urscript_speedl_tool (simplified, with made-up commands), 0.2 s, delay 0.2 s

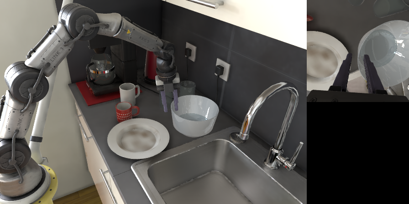R 67 518 776, 14 99 7, 99 -14 2, 28. Camera 625, 0 54 84, 100 0 0

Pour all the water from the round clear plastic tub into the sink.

speedl(in_tool([0.006, 0.002, 0.072, 0.00, 0.00, 0.00]), a=5)
rq_move(188)
